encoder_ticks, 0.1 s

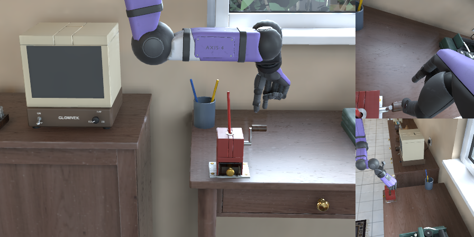R joints -4 3 95 -79 -61 31, 327 198 187, -19 -2 -98, 54 83 -12, 17, tips 15 22 122, 15 73 123, 6 36 87, -9 32 78, -18 32 70. Torso joints 488. Base. Camera 158 -1135 655, -4 93 -36, 100 4 -1
2004,2079,3126,1152,1352,2399,17,15,22,122,15,73,123,6,36,87,-9,32,78,-18,32,70,488,0,0,2048

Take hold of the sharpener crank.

1978,2097,3103,1154,1319,2363,17,15,22,122,15,73,123,6,36,87,-9,31,77,-18,32,71,488,0,0,2048
